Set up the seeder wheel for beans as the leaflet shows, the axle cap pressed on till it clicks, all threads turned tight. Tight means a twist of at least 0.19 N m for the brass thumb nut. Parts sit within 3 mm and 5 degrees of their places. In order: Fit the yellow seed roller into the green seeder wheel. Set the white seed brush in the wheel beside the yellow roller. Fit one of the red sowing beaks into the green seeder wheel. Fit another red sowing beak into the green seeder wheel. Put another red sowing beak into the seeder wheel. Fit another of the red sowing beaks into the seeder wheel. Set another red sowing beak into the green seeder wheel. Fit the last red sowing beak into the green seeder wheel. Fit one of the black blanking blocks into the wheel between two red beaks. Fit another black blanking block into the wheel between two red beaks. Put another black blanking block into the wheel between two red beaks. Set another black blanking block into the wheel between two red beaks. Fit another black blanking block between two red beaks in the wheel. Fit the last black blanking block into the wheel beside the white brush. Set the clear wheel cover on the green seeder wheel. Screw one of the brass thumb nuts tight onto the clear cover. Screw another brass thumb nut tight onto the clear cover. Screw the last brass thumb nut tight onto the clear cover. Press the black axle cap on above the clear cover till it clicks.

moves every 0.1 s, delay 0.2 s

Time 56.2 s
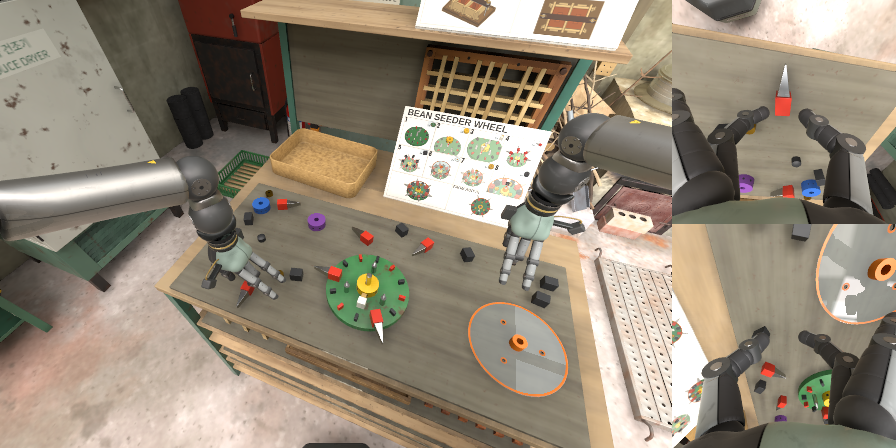C548 R602647361500600500471500404033t500474645i523602629m500525646r477601631e621550294 L440662348500600500404500529034t500527645i523397629m500475647r477398630e387564305 E500548

L502519504500500501500
L502522502
L501519500t500498500m500502500e508508504
L500514499t500495500m500505500e506506503
L499509498m500505500e504504502
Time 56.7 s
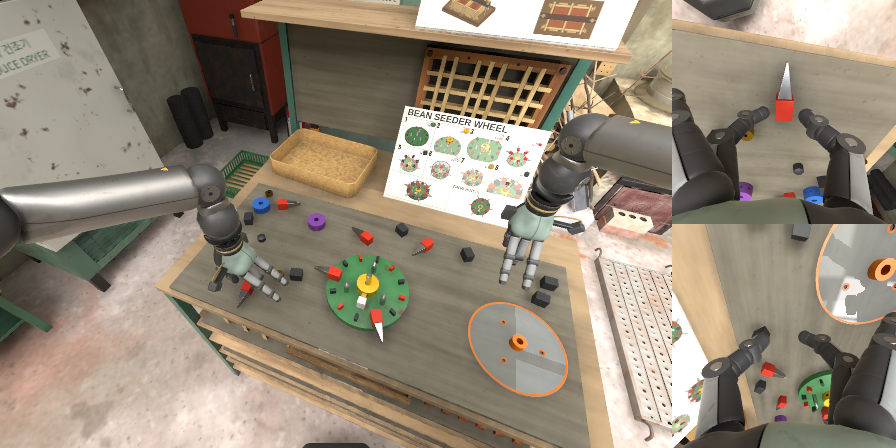C548 R602647361500600500471500404033t500474645i523602629m500525646r477601631e621550294 L441668350499600500404499529034t500527645i523397629m500475647r477398630e390567306 E500548

L499504498t500495500m500505500
Lt500495500m500505500
Lt500495500m500505500
Lt500495498i500501501m500508497r500501501
Lt500489496i500506505m500518493r500506505
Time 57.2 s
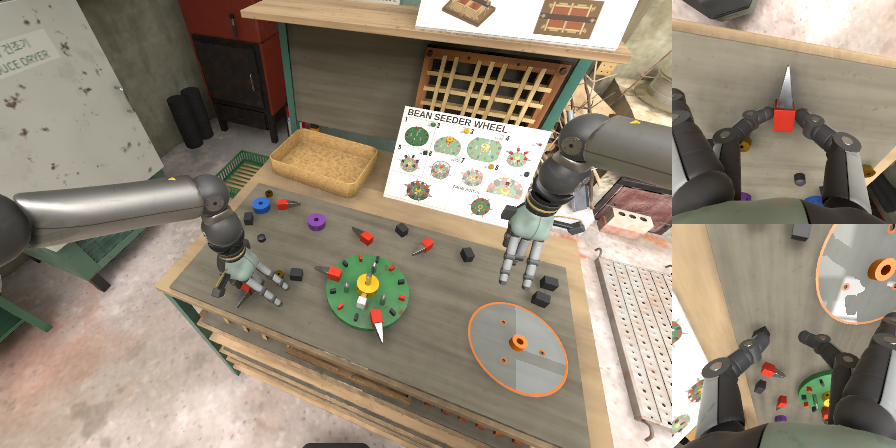C548 R602647361500600500471500404033t500474645i523602629m500525646r477601631e621550294 L441673350499600500404499529023t500521645i523397629m500481647r477398630e391569307 E500548

Lt500486494m500522490
Lt500488495i500506505m500519491r500506505
Lt500487495i500506505m500519492r500506505
L500498499t500488496i500506505r500507505
L501492499500501500500i500507505r500507505
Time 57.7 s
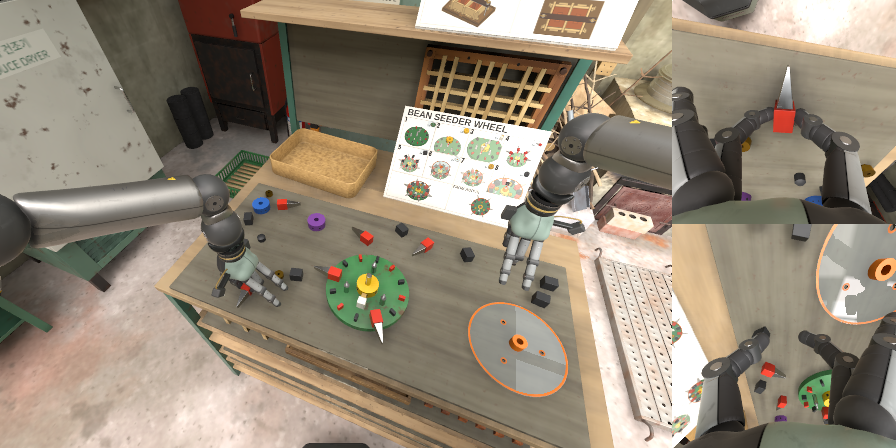C548 R602647361500600500471500404033t500474645i523602629m500525646r477601631e621550294 L441673350499600500404499529018t500519644i523403634m500483646r477404634e391569306 E500548

L505485498500503500500
L515481495500507500500r500505503
L528482491500510500500i500503502
L543483488500513500500i500504502e523490515
L553484485500515500500i500503502r500503501e535484521
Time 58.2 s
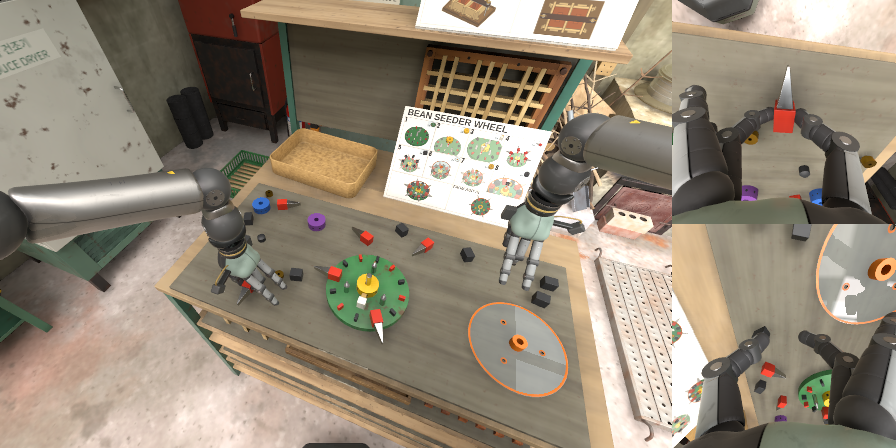C548 R602647361500600500471500404033t500474645i523602629m500525646r477601631e622550294 L445667348499600500407499536019t500519645i523411640m500483646r477413641e393566308 E500548

L559486484499515500500e541487521
L561488483499515499500i500502501r500503502e546486520
L562491482500515499500i500501500r500505502e550488518
L560494483500515500500e554492515
L552498485500513500500i500502501r500502501
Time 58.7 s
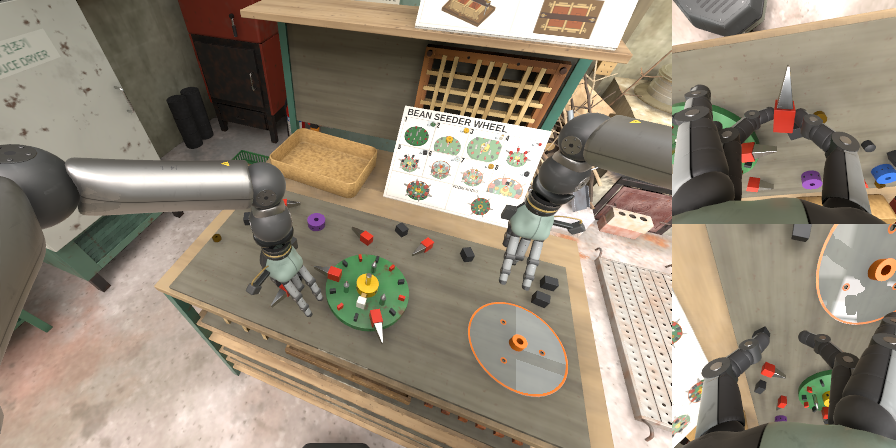C548 R602648361500600500471500404033t500474645i523602629m500525646r477601631e621550294 L475660341500600500420500560019t500519645i523416643m500483646r477417643e415558319 E500548

L543501488500512499500i500504502r500502501
L528508491500510499500
L516511494500508499500
L505507497
L501502498
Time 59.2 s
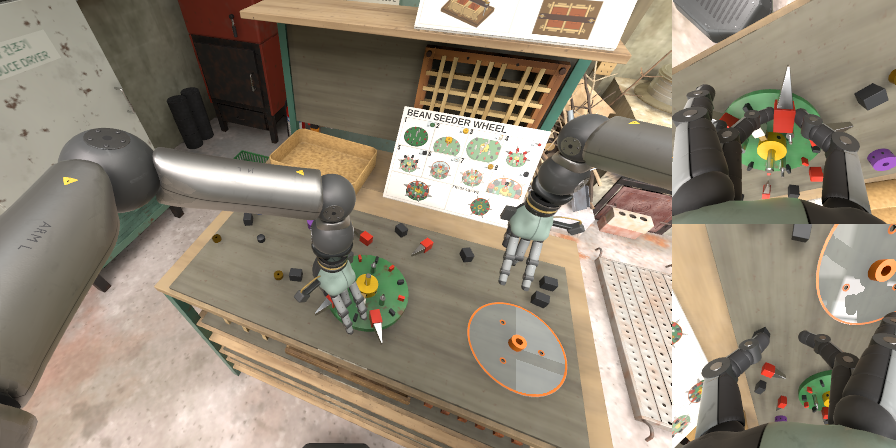C548 R602648361500600500471500404033t500474645i523602629m500525646r477601631e621550294 L497661335500600500434500576019t500519645i523419644m500483646r477422645e431559322 E500548

Li500502500
L499499499
L499499499500501500500i500502501
L499500499
L499501499
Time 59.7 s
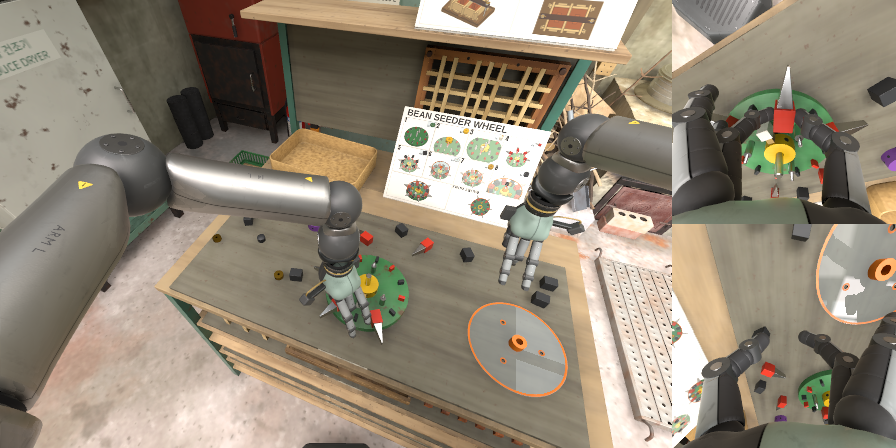C548 R602648361500600500471500404033t500474645i523602629m500525646r477601631e621550294 L499663334500600499437501578019t500519645i523422645m500483646r477423645e433561322 E500548

L499505499501500500500
L499509499
L499511499
L499511499
L499507499
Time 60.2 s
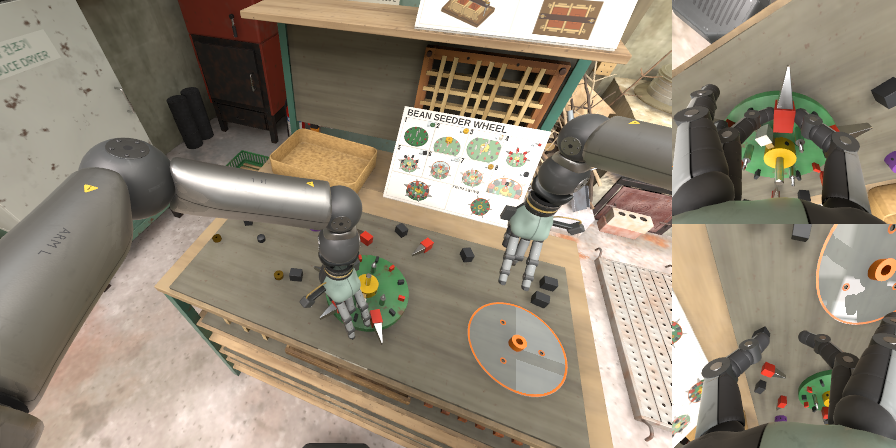C548 R602648361500600500471500404033t500474645i523602629m500525646r477601631e621550294 L499666334500600500438500578019t500519645i523422645m500483646r477423645e434562322 E500548

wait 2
Lt500494498m500510497
Lt500499500m500501500
Lt500501500m500499500
hold
Lt500501500m500500499
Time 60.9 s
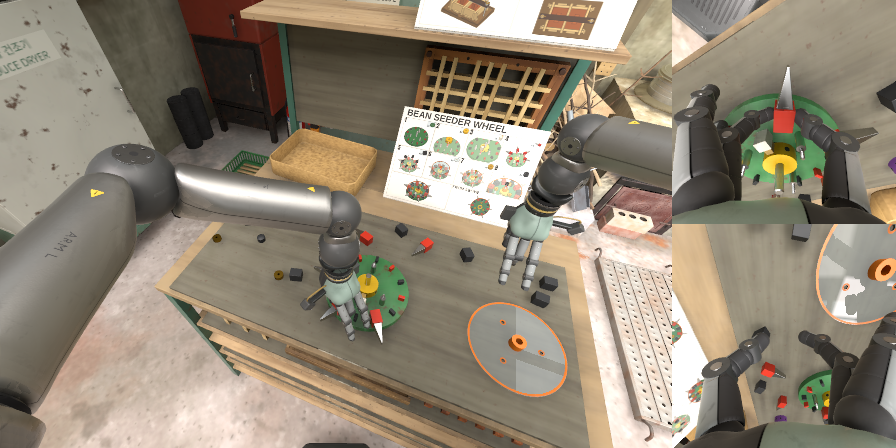C548 R602648361500600500471500404033t500474645i523602629m500525646r477601631e621550294 L499668334500600500438500578020t500520645i523422645m500482646r477423645e434564322 E500548

Lt500501500m500499500
Lt500504500m500497500
Lt500504500m500496500
Li500495498m500497500r500495498
Li500486492r500486492
L499494499500499500500i500486492r500481489
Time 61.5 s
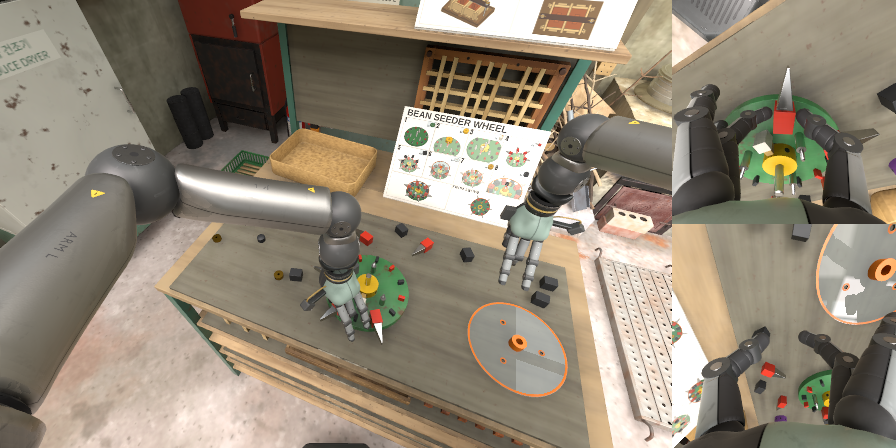C548 R602648361500600500471500404033t500474645i523602629m500525646r477601631e621550294 L499669334500600500438500578029t500524645i523421645m500477646r477421645e434564322 E500548

L499487499500496500500i500487491r500484489
L491482502500486500500t500502500i500488491m500498500r500489492
L478482506500473500500i500490492r500496497
L462484512500462499500e466491497
L449485517500456499500r500496496e460482495
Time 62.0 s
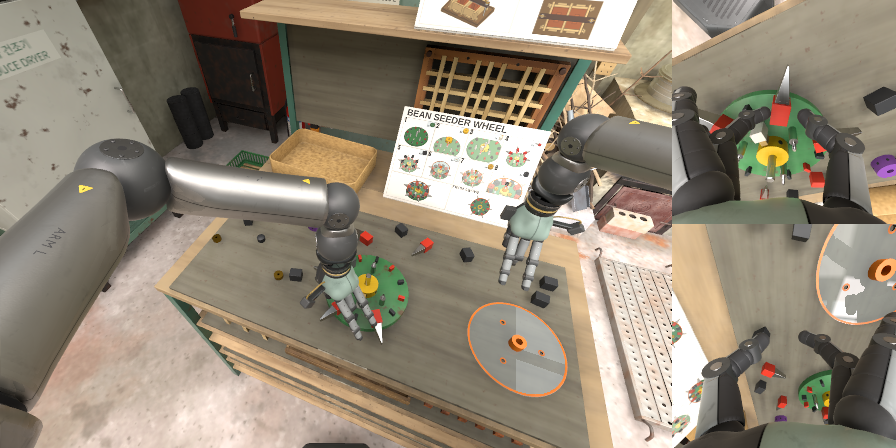C548 R602648361500600500471500404033t500474645i523602629m500525646r477601631e621550294 L497663335500600500427500568032t500526645i523403633m500476646r477402634e432563322 E500548

L442485519500455500500r500497497e456486491
L441487519500456500500i500499499e456494488
L440489519500456500500e457496486
Re497501503 L440489521501457500500e463488485
L438491521500458500500e465489484
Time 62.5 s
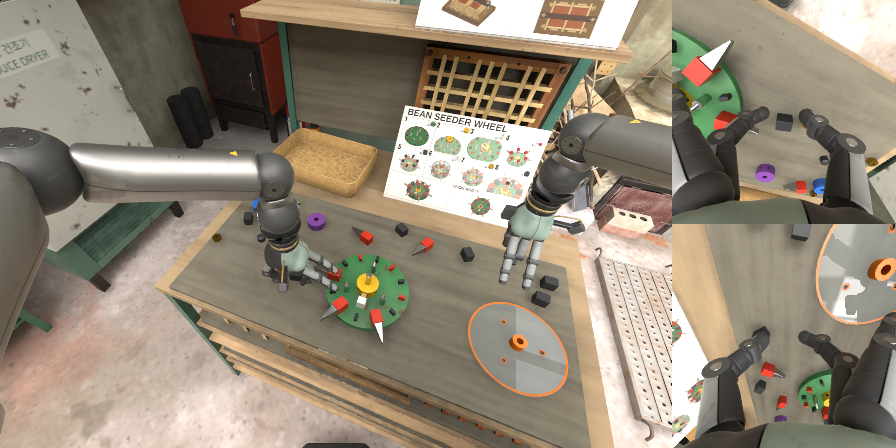C548 R602647361500600500471500404033t500474645i523602629m500525646r477601631e621550294 L469656345500600500400500495034t500527645i523398629m500475646r477398629e410557317 E500548

L439490521500458500500e470491484
L439492520500457500500e475490485
L439491520500456501500
L443491519501458501500
L451494516501461500500
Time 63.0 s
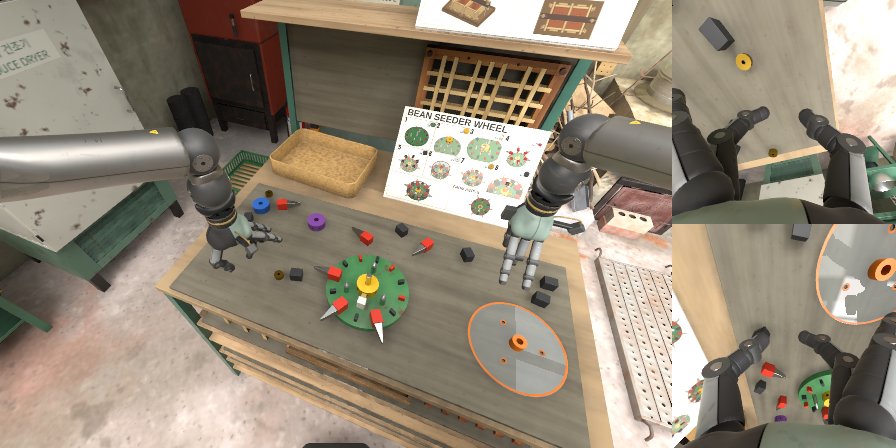C548 R602648361500600500471500404033t500474645i523602629m500525646r477601631e621550294 L437651357500600500435500424034t500527645i523398629m500475646r477398629e392551308 E500548

L461495513501464500500e494500495
L471496509500467500500e499494499
L484497505500476500500e501496501
L494498501
L499499499500498501500
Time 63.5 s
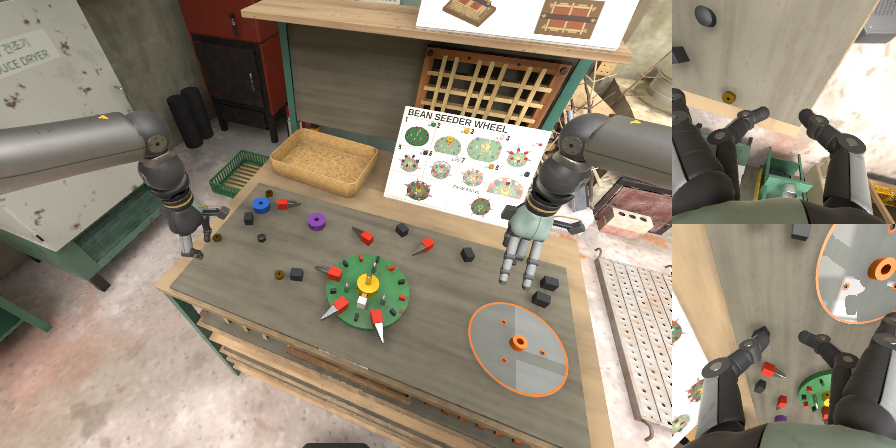C548 R602647361500600500471500404033t500474645i523602629m500525646r477601631e622550294 L415649364500600500497500400034t500527645i523398629m500475646r477398629e385550303 E500548

hold
hold
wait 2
L501499499
hold
hold
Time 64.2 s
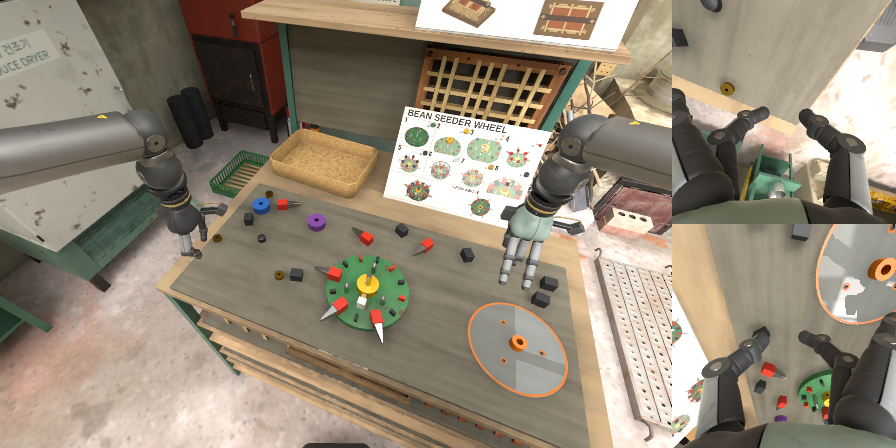C548 R602648361500600500471500404033t500474645i523602629m500525646r477601631e621550294 L415649365500600500502500400034t500527645i523398629m500475646r477398629e385550303 E500548

hold
B500500497
B500502489
B500504478
B501507466
B502508455
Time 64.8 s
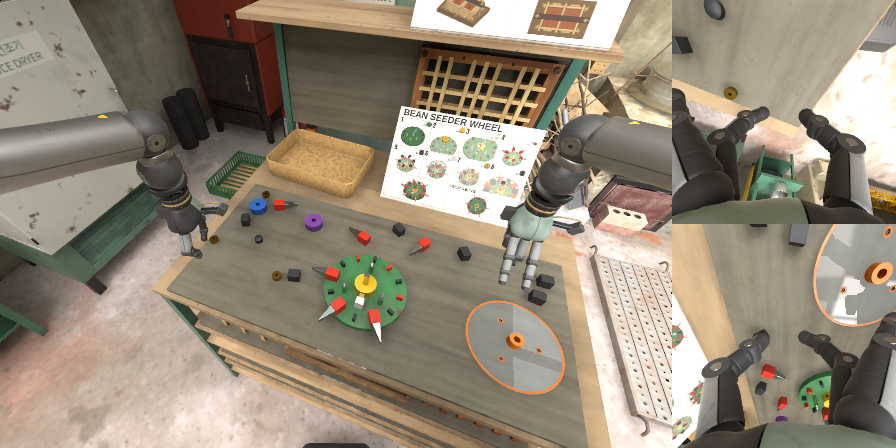C548 R602648361500600500471500404033t500474645i523602629m500525646r477601631e621550295 L415649365500600500502500400034t500527645i523398629m500475646r477398629e384550302 E500548

B502510445
B502511437
B502512430
B502513425
L500499498 B502514422
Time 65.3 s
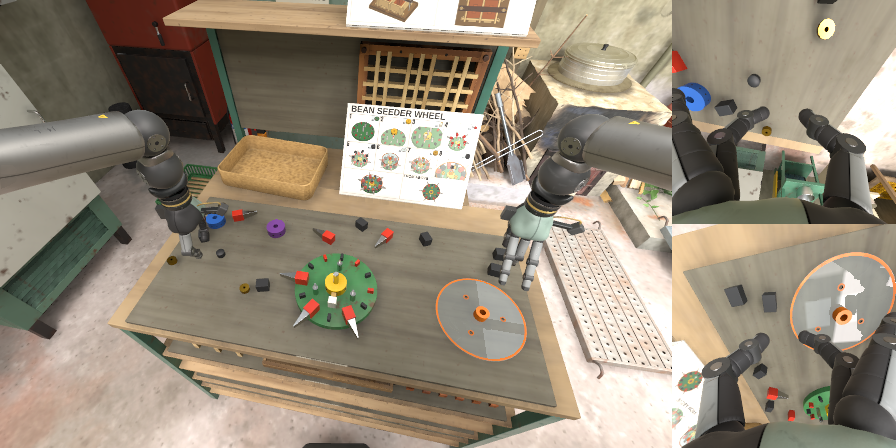C548 R602648361500600500471500404033t500474645i523602629m500525646r477601631e622550294 L415649365500600500502500400034t500527645i523398629m500475646r477398629e385550303 E500548

B503514421
B503514422
B502513427
B502512430
B502511437
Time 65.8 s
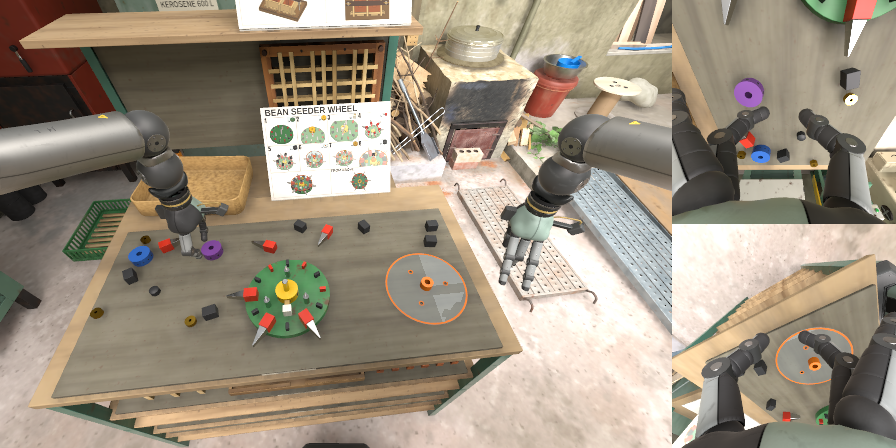C548 R602648361500600500471500404033t500474645i523602629m500525646r477601631e620550297 L415649365500600500502500400034t500527645i523398629m500475646r477398629e383550300 E500548

B502510445
B501509453
B501507463
B501504475
B500502487
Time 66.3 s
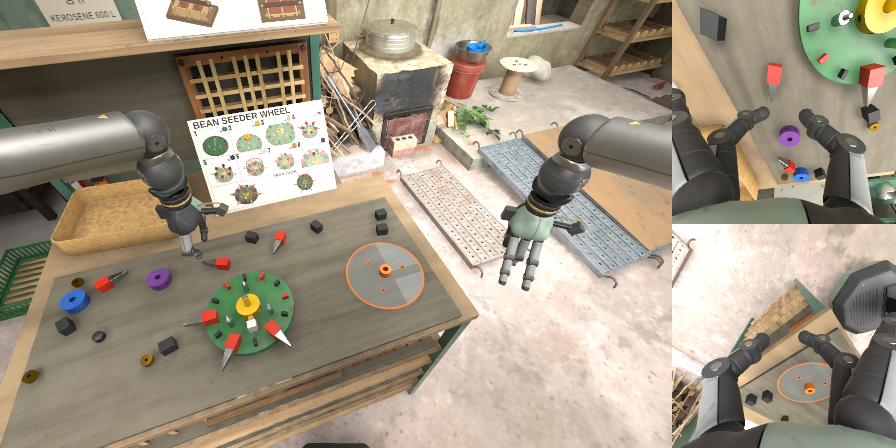C548 R602648361500600500471500404033t500474645i523602629m500525646r477601631e621550295 L415649364500600500502500400034t500527645i523398629m500475646r477398629e384550301 E500548

hold
hold
hold
hold
hold
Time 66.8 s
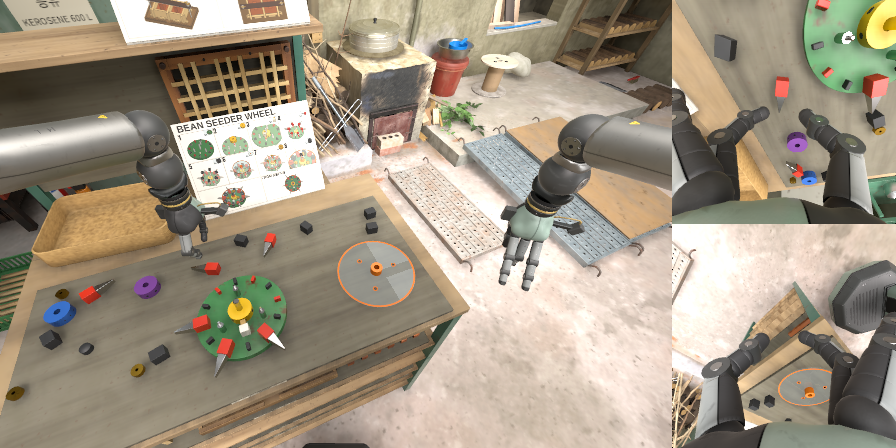C548 R602648361500600500471500404033t500474645i523602629m500525646r477601631e621550294 L415649365500600500502500400034t500527645i523398629m500475646r477398629e385550303 E500548

L499506499
L498514499
L496520499
L495523500500501500500
L496523500
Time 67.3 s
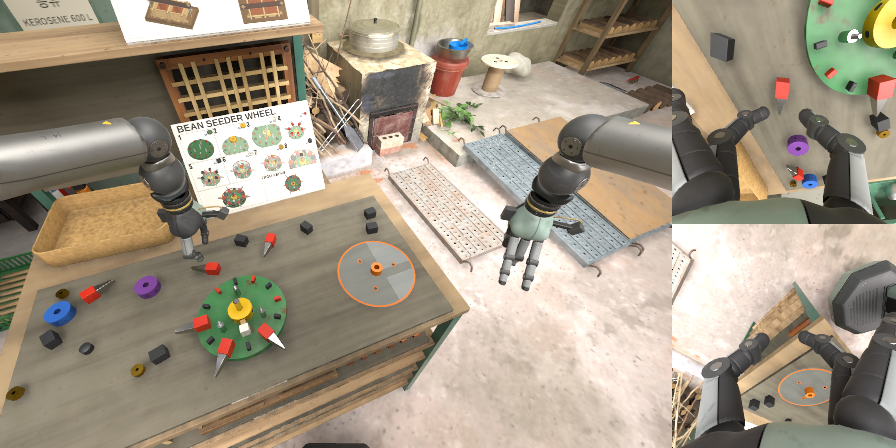C548 R602648361500600500471500404033t500474645i523602629m500525646r477601631e621550294 L414653365500600500502500400034t500527645i523398629m500475646r477398629e385552303 E500548

L497519499
L498510499
hold
hold
L498511500501502500500
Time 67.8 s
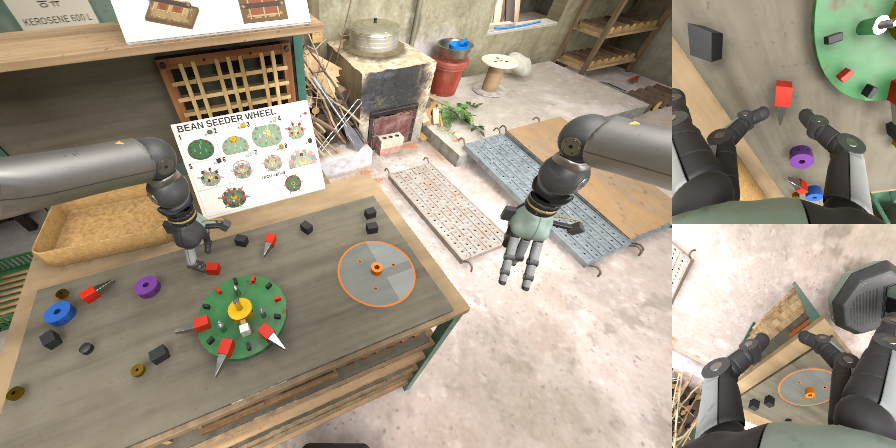C548 R602648361500600500471500404033t500474645i523602629m500525646r477601631e621550294 L413662365500600499501499400034t500527645i523398629m500475646r477398629e386557304 E500548

L497522501501504500500
L498523500
L499516500t500498500m500501500
L499511499t500495500m500505500
L500507498
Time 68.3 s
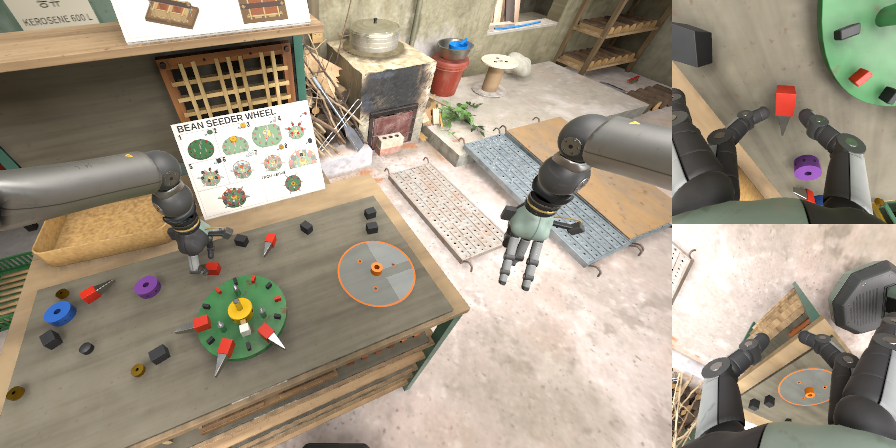C548 R602648361500600500471500404033t500474645i523602629m500525646r477601631e621550294 L412670366500600500498500400034t500527645i523398629m500475646r477398629e388561305 E500548

L500504498t500495500m500505500
Lt500495500m500505500e504499502
L500499499500501500500t500495500m500505500
Lt500495498i500501501m500508497r500501501
Lt500488495i500504504m500519492r500505504
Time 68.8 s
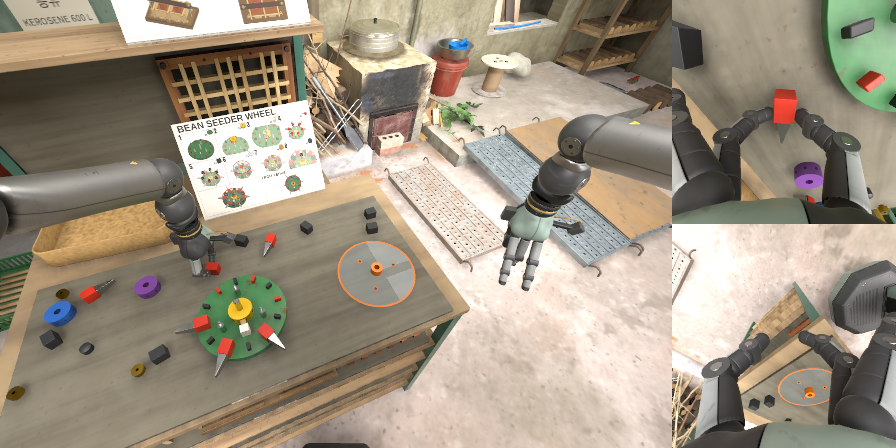C548 R602648361500600500471500404033t500474645i523602629m500525646r477601631e621550294 L412674366500600500498500400022t500520645i523398629m500481647r477398629e389563306 E500548

Lt500484493i500506505m500525488r500506505
Lt500486494i500506505m500522490r500506505
Lt500485494i500506505r500506505
L500498499i500506505r500507505
L500491498500503500500i500507505m500523490r500507505
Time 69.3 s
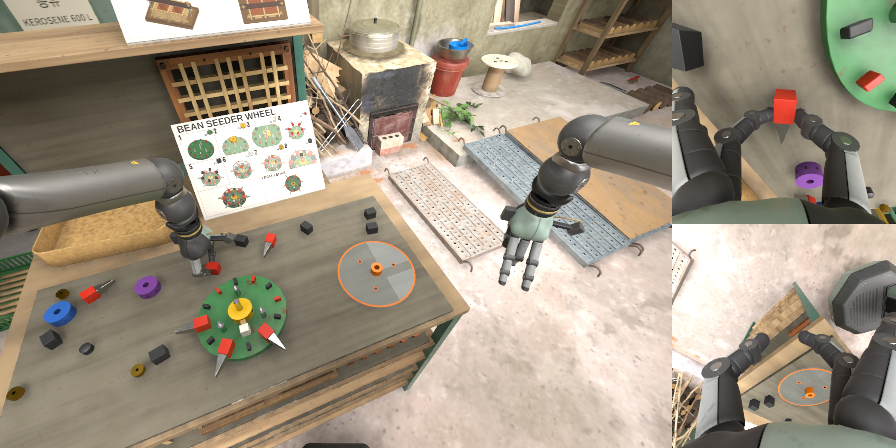C548 R602648361500600500471500404033t500474645i523602629m500525646r477601631e621550294 L412674366500600500497500400018t500519644i523403634m500483646r477404634e389563306 E500548

L502482496500507500500r500507504
L507477486500515500500r500507504
L513475476500524500500i500504502r500507504
Re498501503 L518480466500529501500i500504503r500507504e487482490
Re497500503 L520486462500530501500t500486495i500505503r500506503e490485491
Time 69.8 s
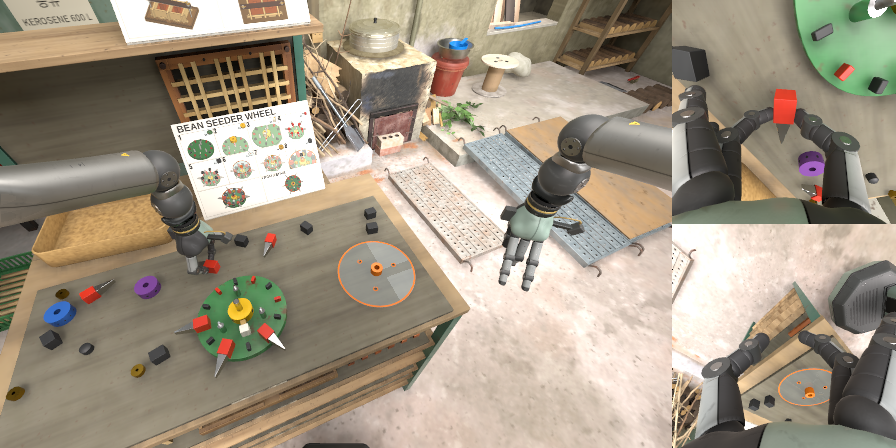C548 R602648361500600500471500404033t500474645i523602629m500525646r477601631e621550294 L414666362500600500481500402018t500519644i523411640m500483646r477414641e386559304 E500548

L517497470500527500500
L510505481499520500500i500499499
L505505491499511500500i500500499m500522491r500502501
Li500501500
L500500499i500503502
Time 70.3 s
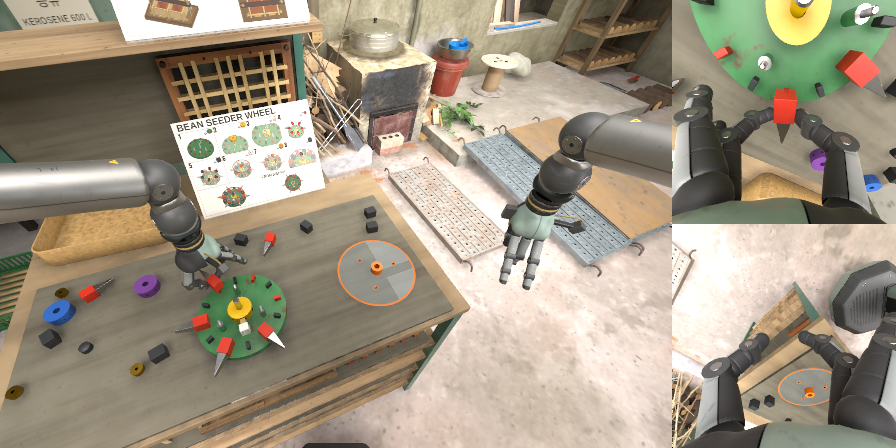C548 R602647361500600500471500404033t500474645i523602629m500525646r477601631e621549294 L422662348499600501439500421018t500519644i523415642m500483646r477421645e380552300 E500548

Li500505502
hold
L499500498501500500500i500502501m500521491
L498502498t500487495i500502501
L498506499501500500500
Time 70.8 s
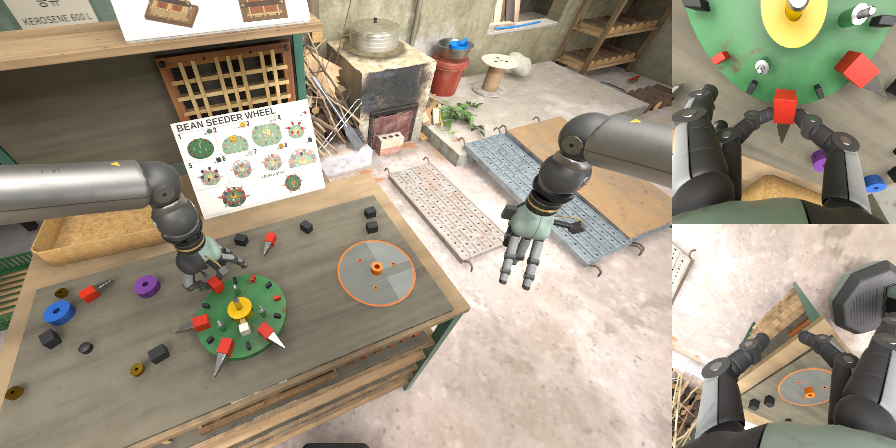C548 R602647361500600500471500404033t500474645i523602629m500525646r477601631e621549294 L422663348499600501438500422018t500519644i523421645m500483646r477422645e380553300 E500548

L499509499
L500511499
L500510499
L499507499
hold
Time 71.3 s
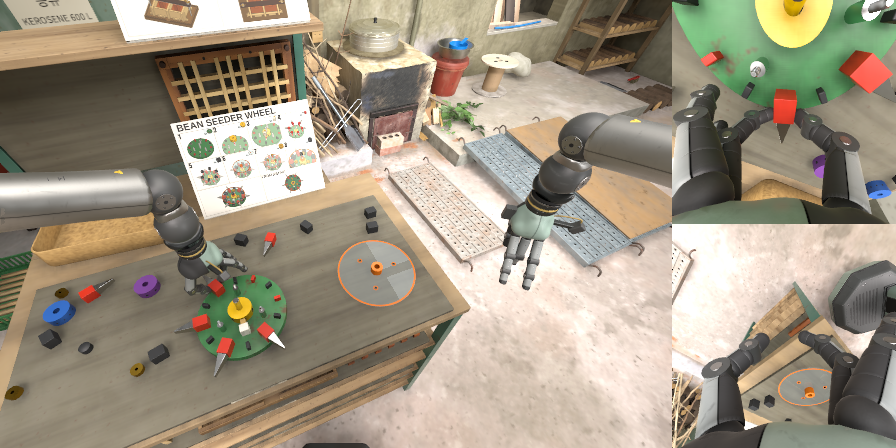C548 R602647361500600500471500404033t500474645i523602629m500525646r477601631e621549294 L422667348499600502438501422018t500519644i523422645m500483646r477422645e380555300 E500548

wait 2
Lt500490496m500516494
Lt500496499m500506498
Lt500501500m500499500
hold
Lt500501500
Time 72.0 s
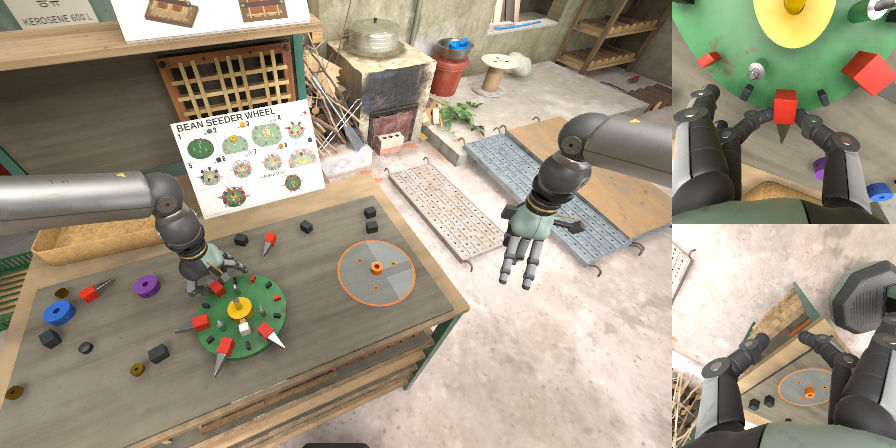C548 R602647361500600500471500404033t500474645i523602629m500525646r477601631e621549294 L422668348499600502438501422020t500520644i523423645m500482646r477422645e381556300 E500548

Lt500501500m500499500
Lt500503500m500498500
Lt500504500m500497500
Lt500502500i500498499r500498499
Lt500502500i500487493m500498500r500487493
L500497499i500481489r500484491
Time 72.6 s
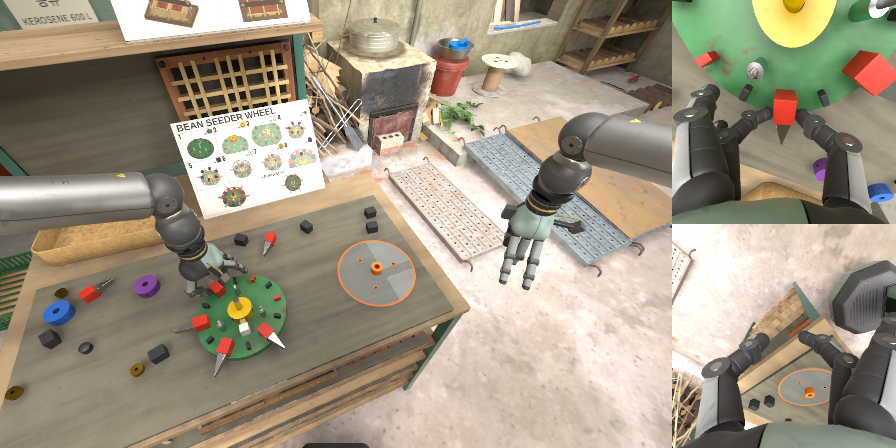C548 R602647361500600500471500404033t500474645i523602629m500525646r477601631e621549294 L422668348499600502438501422026t500523645i523423645m500479646r477422645e381556300 E500548

L500490499i500482488m500499500r500485491
L502483501500502500500t500502500i500488491m500498500r500488491
L509480511500512500500i500493494m500498500r500491493e510486509
L517483523500523500500i500495496r500494495
L526488538499530501500r500496497
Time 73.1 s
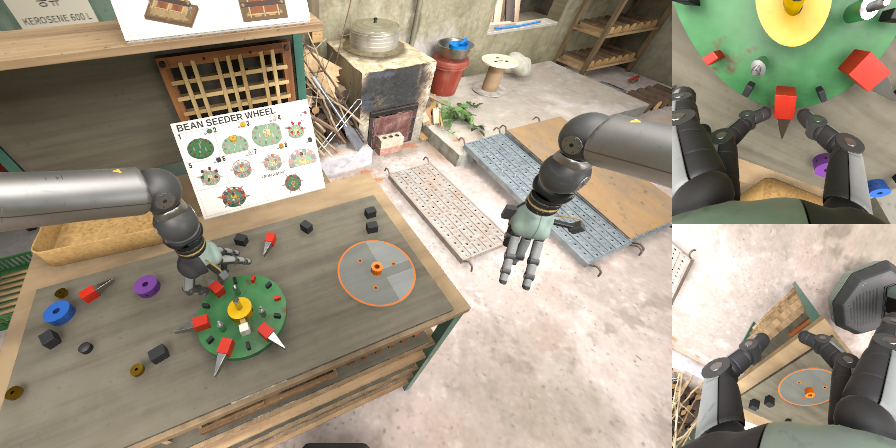C548 R602647361500600500471500404033t500474645i523602629m500525646r477601631e621549294 L423664348499600502436501424031t500525645i523401632m500477646r477403634e382552300 E500548

L533494547499531501500m500499500
L536497551499531500500
L535499549499531500500r500499499
L531500543500528501500r500498498
L527500537501525501500
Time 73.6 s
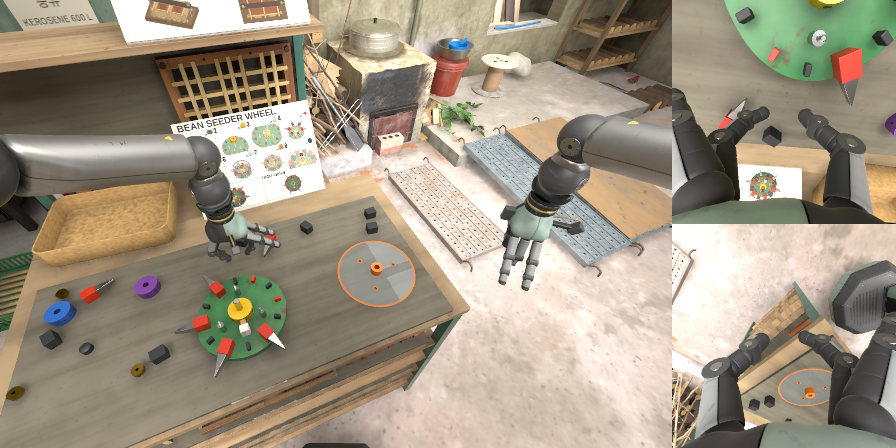C548 R602648361500600500471500404033t500474645i523602629m500525646r477601631e621549294 L436660369500600501407500464033t500526645i523397629m500475646r477399631e401551313 E500548

L521501529500524500500e553520512
L514501520500520500500e541520506
L506500510501512500500e524513504
Re497504502 L500499502e510505502
hold
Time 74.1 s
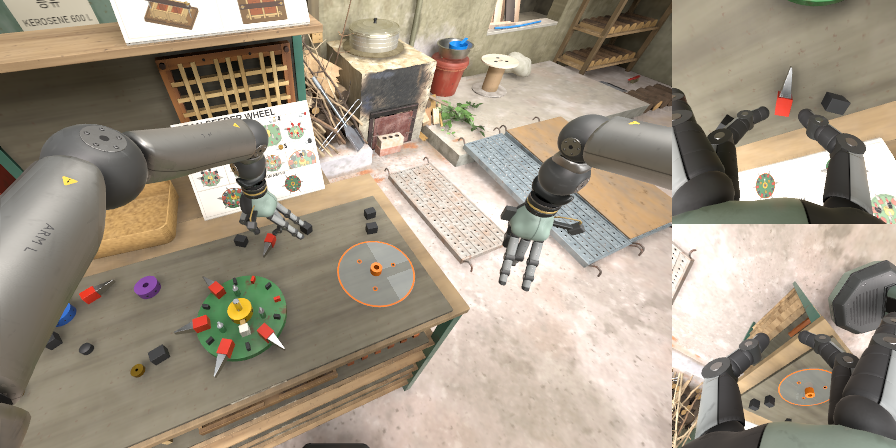C548 R602648361500600500471500404033t500474645i523602629m500525646r477601631e621549294 L450662387500600499400500509034t500526645i523397629m500475646r477399631e428558321 E500548

hold
hold
hold
hold
L498499497
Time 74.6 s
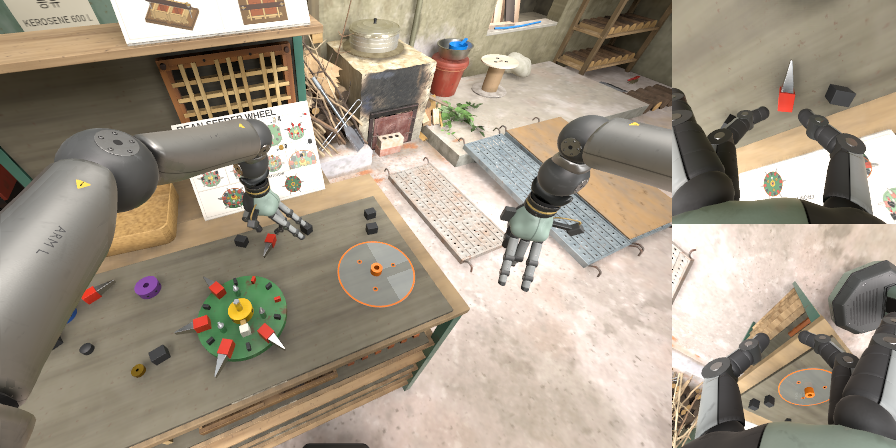C548 R602648361500600500471500404033t500474645i523602629m500525646r477601631e621551294 L450662388500600500401500513034t500526645i523397629m500475646r477399631e430559322 E500548

hold
L498499498
hold
hold
L498512498499503500500
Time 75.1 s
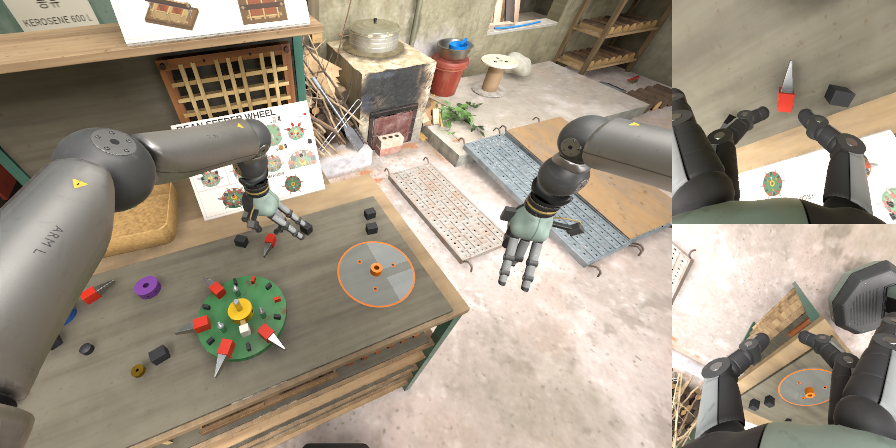C548 R602648361500600500471500404033t500474645i523602629m500525646r477601631e621551294 L450662388500600501401500513034t500526645i523397629m500475646r477399631e429559321 E500548

L497523499499505500500
L498523498500504500500e515528499
L499516499t500499500m500501500r500498498e512521498
L498512497t500496500m500505500e510514499
L499507497m500508500e509510499
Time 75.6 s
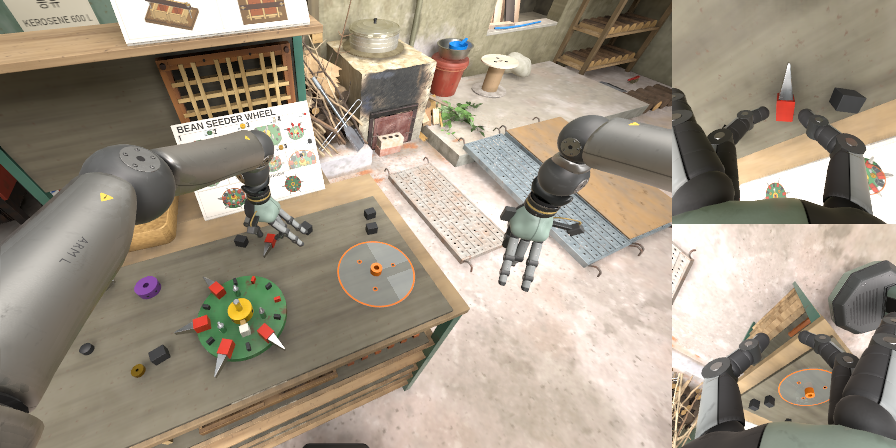C548 R602648361500600500471500404033t500474645i523602629m500525646r477601631e621551293 L450670388500600500402500518034t500526645i523397629m500475646r477399631e434567321 E500548

L499504497t500496500m500504500e508507500
Lt500496500m500505500
Lt500496500m500504500
Lt500496500
Lt500494498i500502502m500511496r500499499
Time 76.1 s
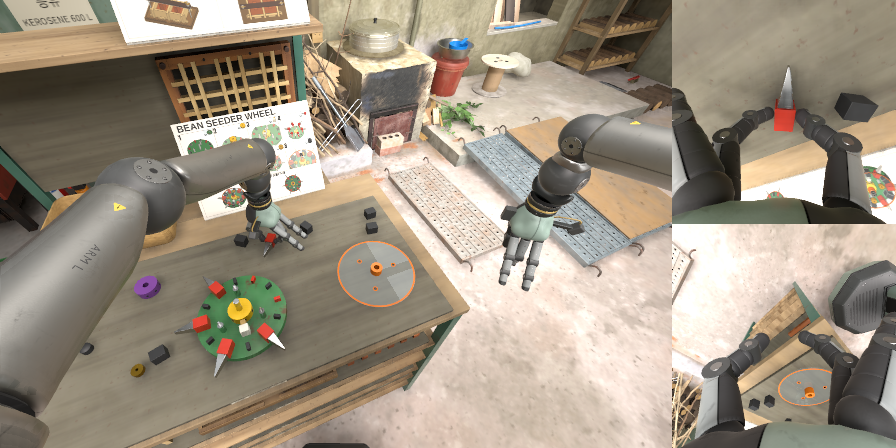C548 R602648361500600500471500404033t500474645i523602629m500525646r477601631e621550294 L450673388500600500402500518023t500522645i523397629m500481646r477400631e435569321 E500548

Lt500486494i500505504m500521490r500502502
Lt500484493i500506505m500525488r500505504
Lt500486494i500506505m500522490r500507505
Lt500485495i500506505m500523490r500507505
Lt500486495i500506505r500507505
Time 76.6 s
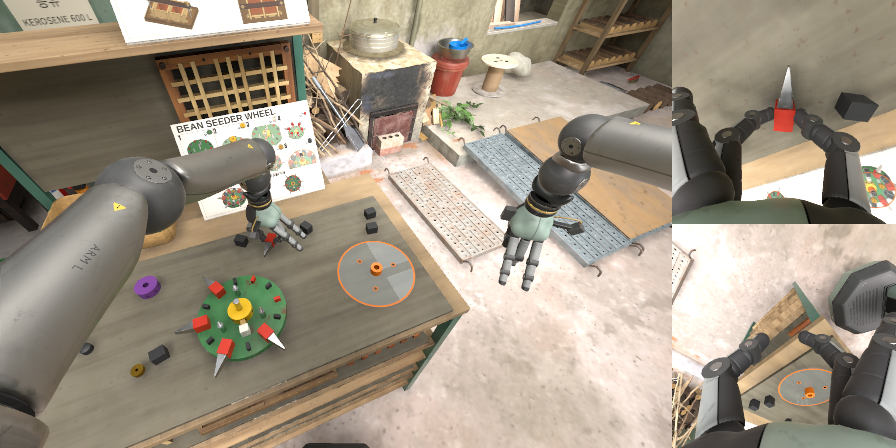C548 R602648361500600500471500404033t500474645i523602629m500525646r477601631e621550293 L450673388500600500402500518018t500519644i523402633m500483646r477404634e435569321 E500548

L498498497i500506505r500507504
Lm500522490r500507504
hold
Lm500522491r500506503
hold
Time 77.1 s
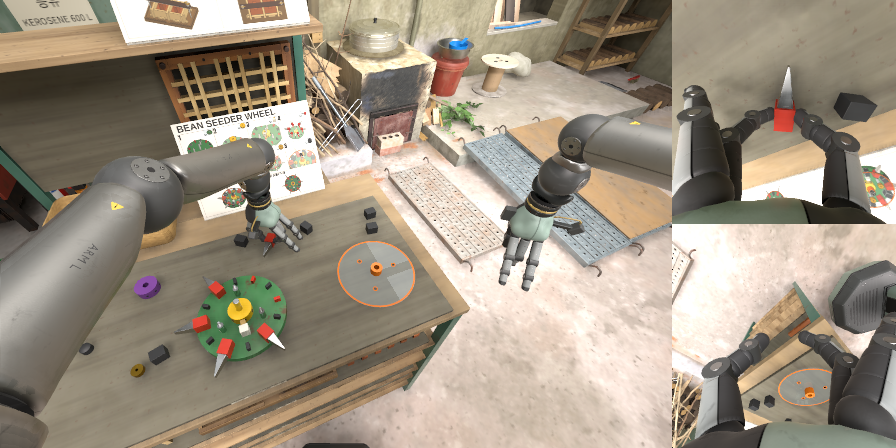C548 R602648361500600500471500404033t500474645i523602629m500525646r477601631e621550293 L449673388500600500402500518018t500519644i523411640m500483646r477414641e434568321 E500548

Li500499499r500505502
L499495497500503500500t500487495m500521491r500504502
L499489496500507500500
L498485494500519500500
L497484490499535500500e488485500
L496483485499547500500e481484500
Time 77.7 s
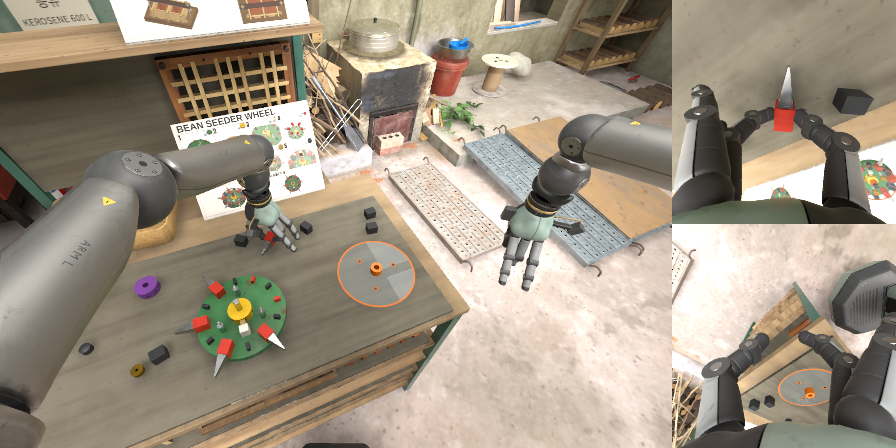C548 R602648361500600500471500404033t500474645i523602629m500525646r477601631e621550293 L450671388500600500403500526018t500519644i523415643m500483646r477422645e433566321 E500548

L496484481499552500500e478481498
L496485478499554500500e477482497
L496486476499554500500e479482495
L495487475499553500500e479486494
L495488475499553500500e481485494
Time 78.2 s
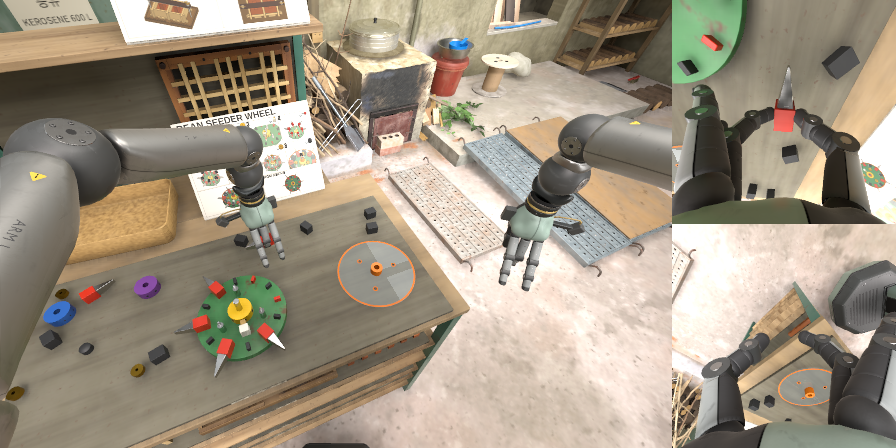C548 R602648361500600500471500404033t500474645i523602629m500525646r477601631e621550293 L448662378500600500470500595018t500519644i523416643m500483646r477422645e417553319 E500548

L495490474499553500500e480489493
L495492474500554500500e482493493
L495495473499554500500e484492493
L496496475499554500500e488491494
L496501476499554500500e490496495
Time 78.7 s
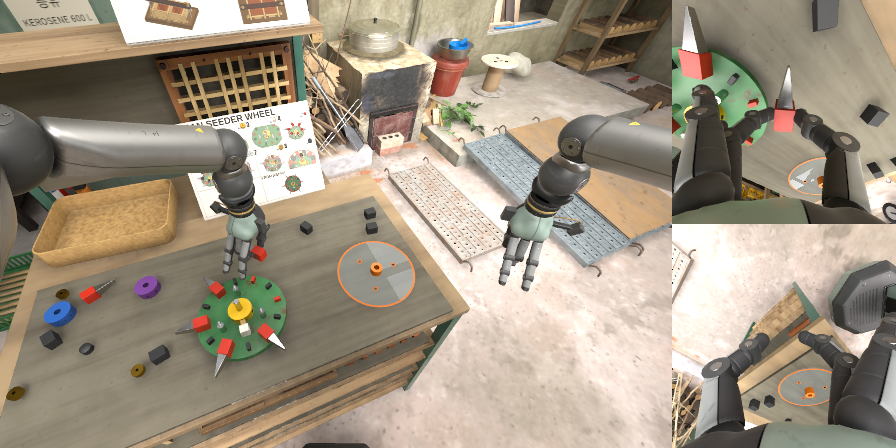C548 R602648361500600500471500404033t500474645i523602629m500525646r477601631e621551294 L446657366500600500556500583018t500519644i523416643m500483646r477422645e407548316 E500548

L497505480499554500500e490503496
L497511485499548500500e493510498
L498514491499539500500
L499511496500525500500
L499505498500512500500
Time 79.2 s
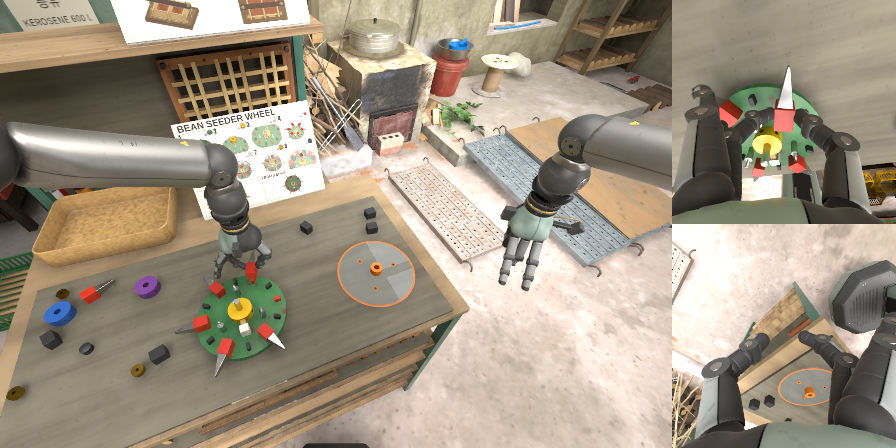C548 R602648361500600500471500404033t500474645i523602629m500525646r477601631e621550294 L445660356500600499600500503018t500519644i523416643m500483646r477422645e400546313 E500548

hold
hold
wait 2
L500499499
L500499500
hold
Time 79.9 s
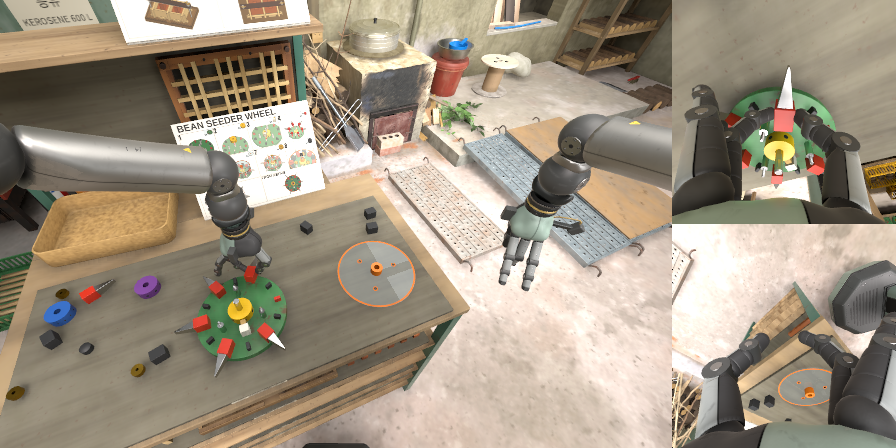C548 R602648361500600500471500404033t500474645i523602629m500525646r477601631e621550294 L445662356500600499599500486018t500519644i523416643m500483646r477422645e401547313 E500548

L500500500
hold
L499499499
hold
L498501499501500500500
L498503499
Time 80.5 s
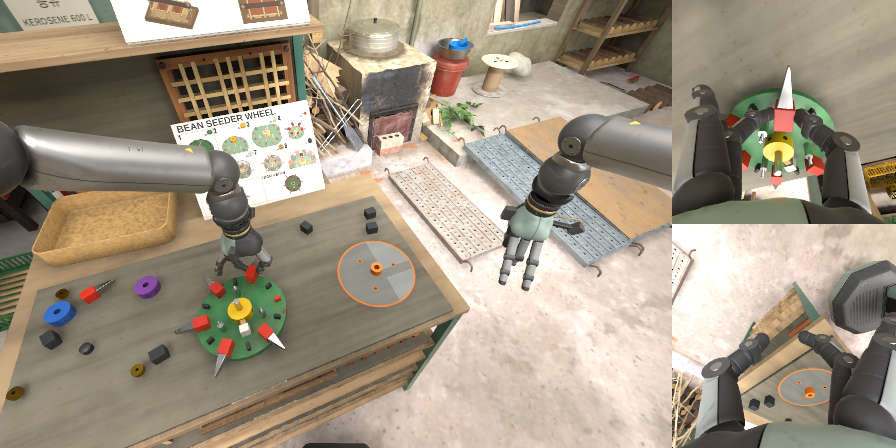C548 R602648361500600500471500404033t500474645i523602629m500525646r477601631e621550294 L445662356500600499599500486018t500519644i523416643m500483646r477422645e401547313 E500548

L499507498
L499510498e503512502
L499511499e500516501
L499510499e502514501
L499506499e501509501
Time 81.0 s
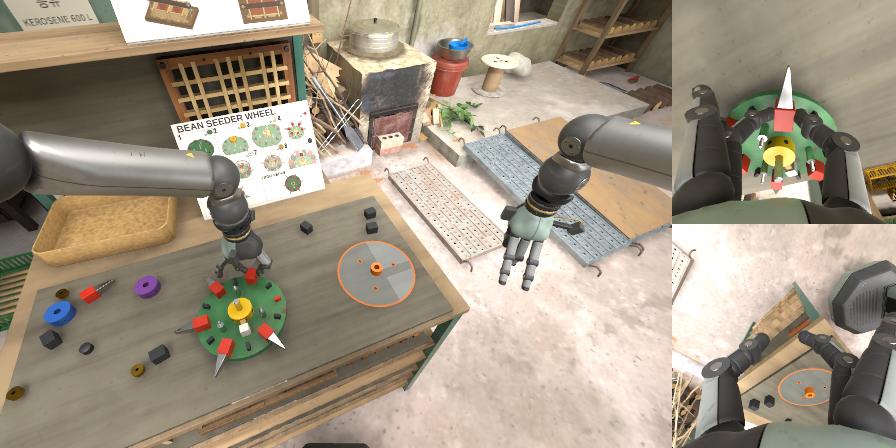C548 R602648361500600500471500404033t500474645i523602629m500525646r477601631e621550294 L445665356500600500599500486018t500519644i523416643m500483646r477422645e401550314 E500548

hold
hold
hold
Lt500490497i500497498m500516494
Lt500497499i500499499m500506498
